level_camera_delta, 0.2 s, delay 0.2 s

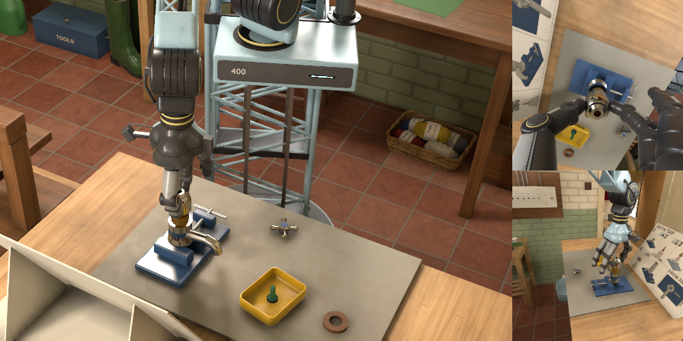R -108 982 1138, 0 100 0, 19 0 98, 38, tips 0 -32 175, 30 94 176, 0 29 177, -30 95 176. Base. Camera 1144, 2 63 78, 100 -4 0

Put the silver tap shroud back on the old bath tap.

R500512500500500500485t500521493i500500500m500468488r500500500 B500500500
